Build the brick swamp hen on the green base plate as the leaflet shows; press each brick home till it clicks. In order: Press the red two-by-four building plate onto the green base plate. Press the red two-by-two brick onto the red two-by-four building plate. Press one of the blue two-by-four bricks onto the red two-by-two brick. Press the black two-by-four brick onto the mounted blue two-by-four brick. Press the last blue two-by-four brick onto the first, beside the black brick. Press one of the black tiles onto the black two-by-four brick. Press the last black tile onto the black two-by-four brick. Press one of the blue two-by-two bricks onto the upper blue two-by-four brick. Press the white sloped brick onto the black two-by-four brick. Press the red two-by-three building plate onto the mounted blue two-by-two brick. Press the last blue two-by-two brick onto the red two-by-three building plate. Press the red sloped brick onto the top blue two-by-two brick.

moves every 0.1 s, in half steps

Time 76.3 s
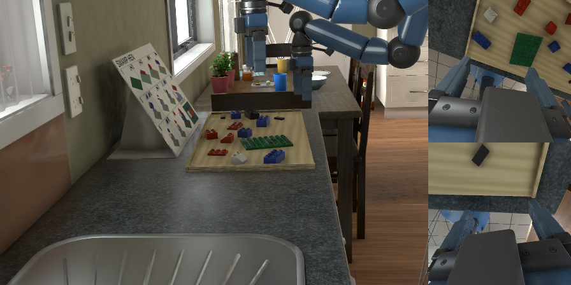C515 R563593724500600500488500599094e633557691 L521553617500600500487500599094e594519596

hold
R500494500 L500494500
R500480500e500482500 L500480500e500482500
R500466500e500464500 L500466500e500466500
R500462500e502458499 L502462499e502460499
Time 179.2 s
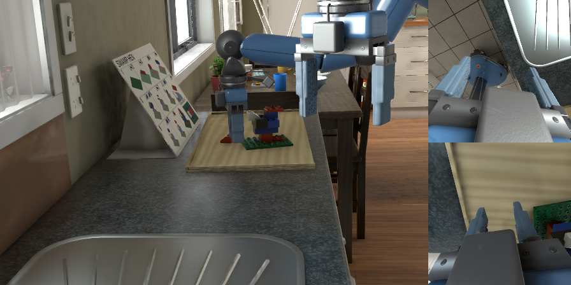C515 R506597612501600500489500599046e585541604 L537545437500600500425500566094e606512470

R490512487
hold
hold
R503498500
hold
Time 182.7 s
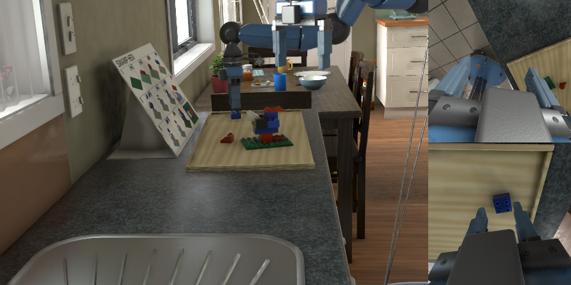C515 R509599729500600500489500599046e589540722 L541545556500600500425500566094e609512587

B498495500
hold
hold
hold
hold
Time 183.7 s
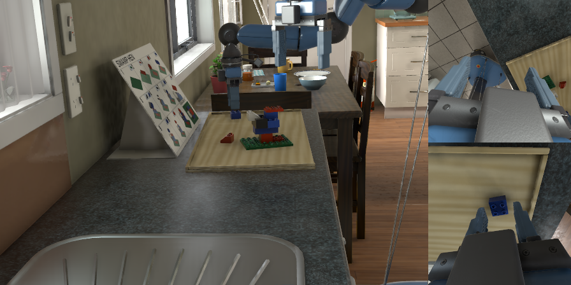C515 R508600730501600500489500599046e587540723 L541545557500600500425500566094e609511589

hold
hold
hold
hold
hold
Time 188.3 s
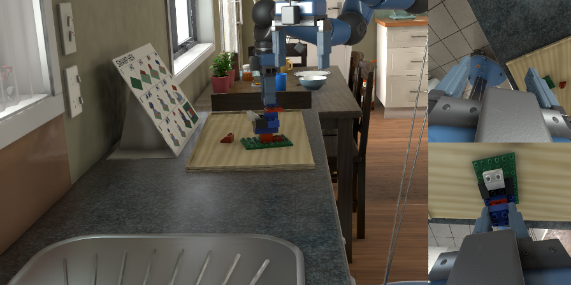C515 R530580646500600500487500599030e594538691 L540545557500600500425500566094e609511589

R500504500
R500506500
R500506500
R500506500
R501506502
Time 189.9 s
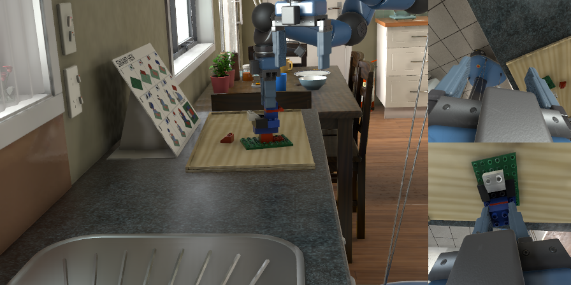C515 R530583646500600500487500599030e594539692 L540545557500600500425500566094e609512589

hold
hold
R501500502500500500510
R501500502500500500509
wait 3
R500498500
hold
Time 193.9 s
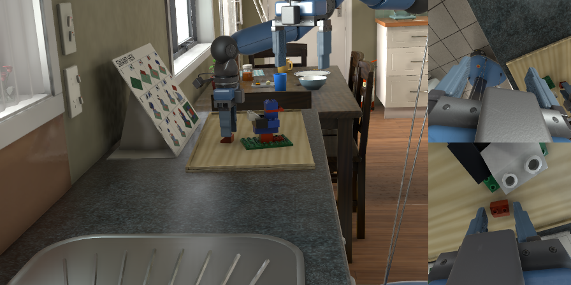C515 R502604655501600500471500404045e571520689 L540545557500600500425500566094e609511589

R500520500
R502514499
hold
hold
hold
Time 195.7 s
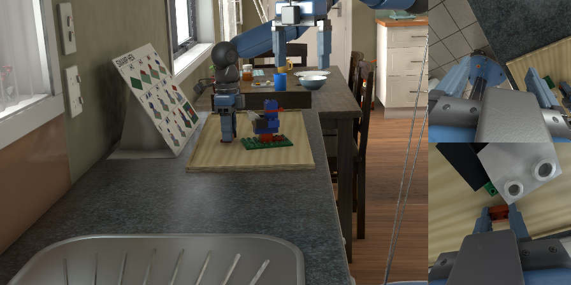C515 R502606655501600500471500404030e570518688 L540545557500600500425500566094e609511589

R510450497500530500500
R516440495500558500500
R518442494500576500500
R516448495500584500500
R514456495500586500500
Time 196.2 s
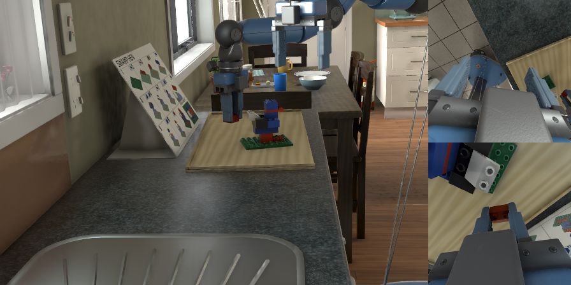C515 R506593654500600500431500427030e578527691 L540545557500600500425500566094e609511589

R514460495500586497500
R515462494500586497500
R518464494500586500500
R521466494500586500500
R524468492500586500500
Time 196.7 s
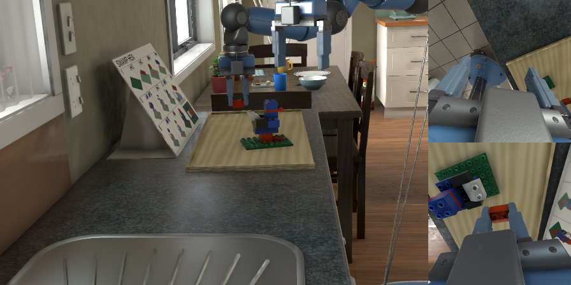C515 R510581653500600500400500508030e581530691 L540545557500600500425500566094e609511589

R526470491500586500500
R530476490500586500500
R533482488499586498500
R539486486499586498500
R545492484499586498500
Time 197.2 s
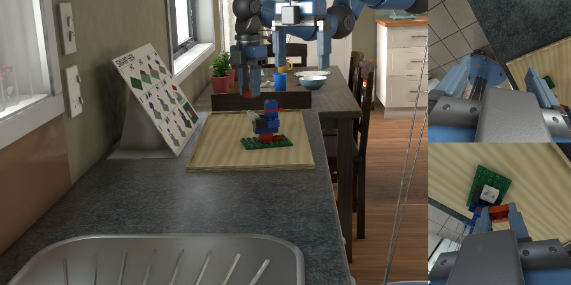C515 R519575650500600500438500578030e586534690 L540545557500600500425500566094e609511589

R548496481500582500500
R546502485500566500500
R538504487500546500500
R522504493499526498500
R506506498
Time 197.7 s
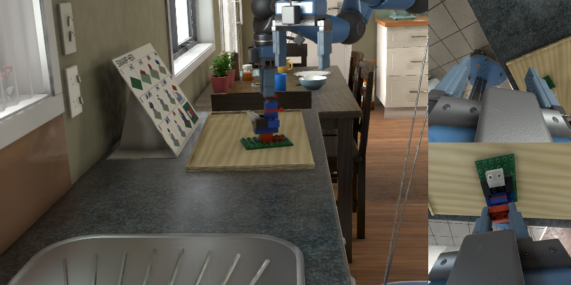C515 R529575646500600500485500599030e593538691 L541545557500600500425500566094e609511589

R500504500
hold
hold
hold
hold
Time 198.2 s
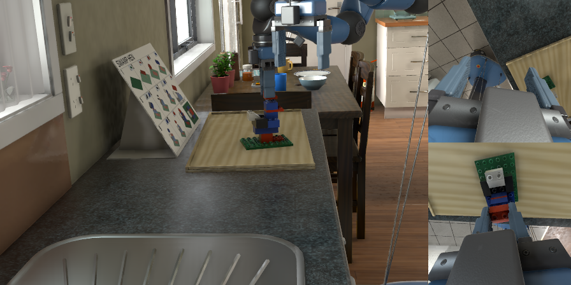C515 R530576646500600499487501599030e593538691 L540545557500600500425500566094e609511589

hold
R500504500
R501506502
R501506502
R500506500
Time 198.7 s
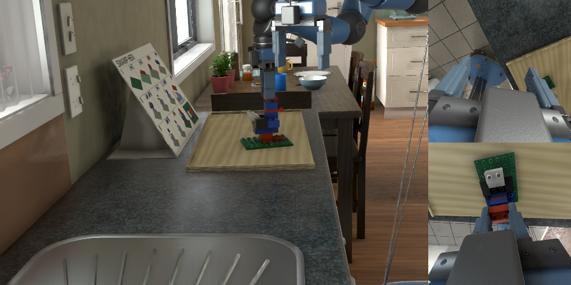C515 R530577646500600499487501599030e593538691 L540545557500600500425500566094e609512589

R500506500
R500506500
R500510500
R500512500
R500514500
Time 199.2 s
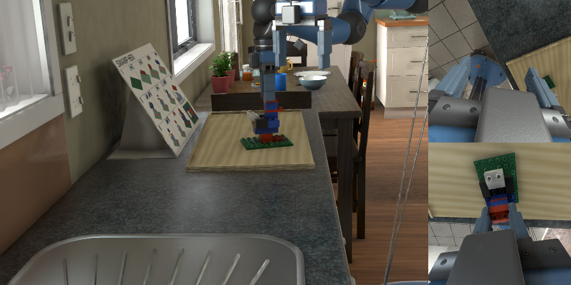C515 R530578646500600499487501599030e593538691 L541545557500600500425500566094e609511589

R501514502
R503514500
hold
R503510500
R501504502
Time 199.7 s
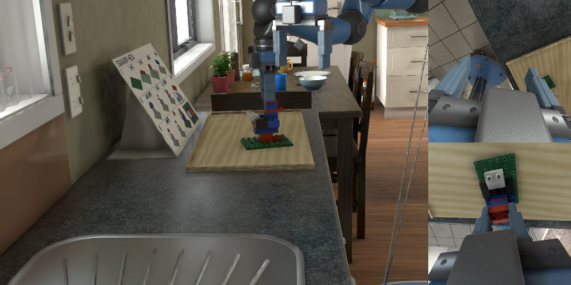C515 R530578646499600500487500599030e594538691 L541545557500600500425500566094e609512589

R501502502
R503500500
hold
hold
hold
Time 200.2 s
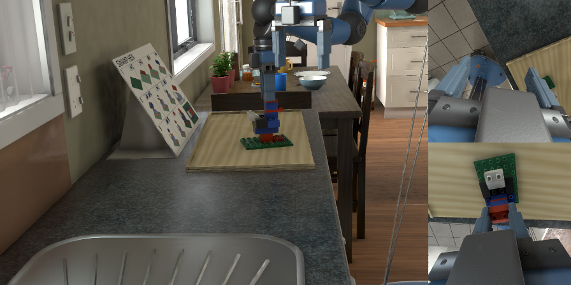C515 R530578646500600500487500599030e594538691 L540545557500600500425500566094e609512589

R500500500502500499510
R500500500502500499509
hold
hold
hold
hold
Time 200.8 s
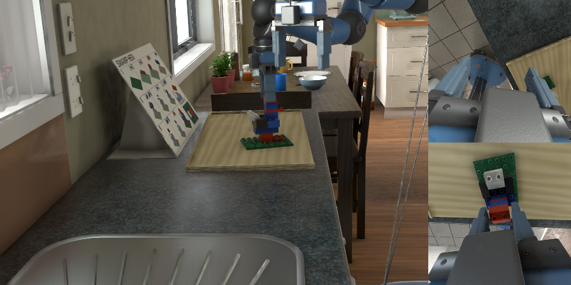C515 R530579646500600500487500599039e593538691 L540545557500600500425500566094e609511589

hold
hold
R500488500500500500531
R497474500
R476464498498502501500
R456462505500504500500
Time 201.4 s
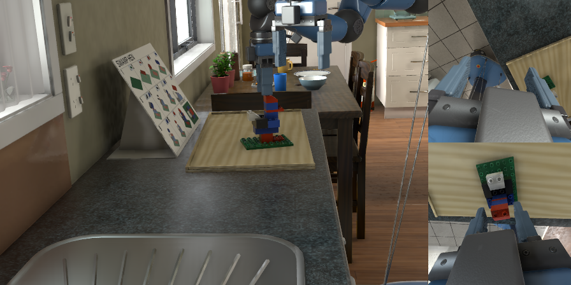C515 R526573646500600500488500599054e591536690 L541545557500600500425500566094e609511589

R446474538500512500500
R445492576500520500500
R453504597500526500500
R459506603500528500500
R466506592500524500500
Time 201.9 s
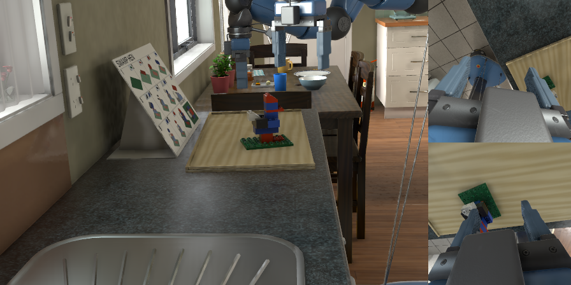C515 R513572668500600500508500600070e584534697 L540545557500600500425500566094e609512589

R473504575500518500500
R484502552501512502500
R491502534501506502500
R496500518
hold
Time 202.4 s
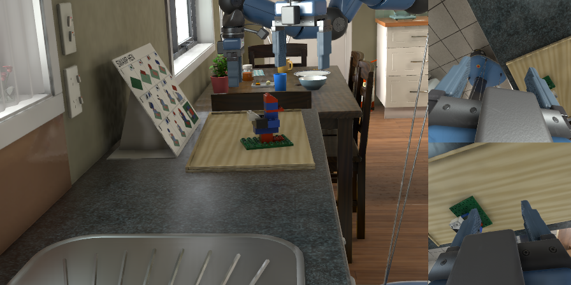C515 R509572678500600500516500599070e583535702 L540545556500600500425500566094e609511589

hold
R502500499
hold
hold
hold
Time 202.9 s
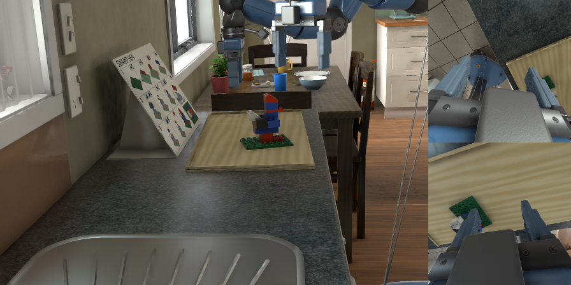C515 R509572678500600500516500599070e583535702 L540545557500600500425500566094e609511589

hold
hold
hold
hold
hold
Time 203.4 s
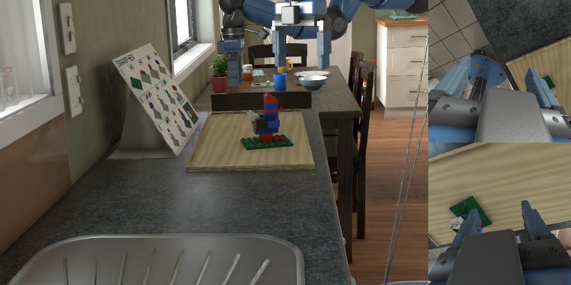C515 R509572678500600500516500599070e583535702 L540545557500600500425500566094e609511589

done
